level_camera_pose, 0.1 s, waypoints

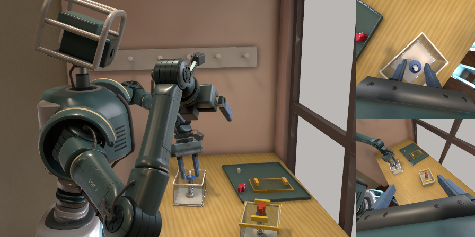R 60 256 991, 36 61 71, 92 -11 -37, 110. L 34 590 1440, 15 94 -31, -89 0 -45, 45. Base. Camera 684, 0 25 97, 100 2 0
R515564498536561571592489463110 L508648610515594469411500455045 B500500500

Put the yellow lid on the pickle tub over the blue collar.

L509643610516594470411500455045
